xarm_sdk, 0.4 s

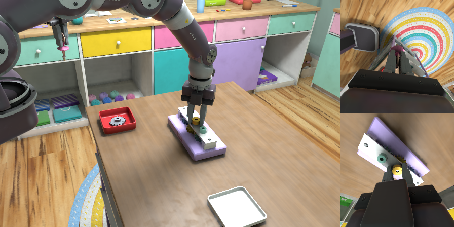R 557 -300 72, -1 0 -100, -36 93 0, 27. L 493 262 212, 0 0 -100, 100 0 0, 14. Base. Camera -119 -693 594, 68 50 -54, 61 -80 3
right.set_servo_cartesian([557.1, -300.4, 72.2, 179.8, -0.3, -159.1])
right.set_gripper_position(242)
left.set_servo_cartesian([492.7, 261.7, 212.1, 179.8, 0.3, 89.8])
left.set_gripper_position(131)
base.move(0.0, 0.0, 0.0)

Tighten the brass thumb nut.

right.set_servo_cartesian([556.9, -300.4, 70.1, 179.7, -0.3, -161.6])
right.set_gripper_position(0)
left.set_servo_cartesian([492.8, 261.6, 212.2, 179.8, 0.2, 89.8])
left.set_gripper_position(78)
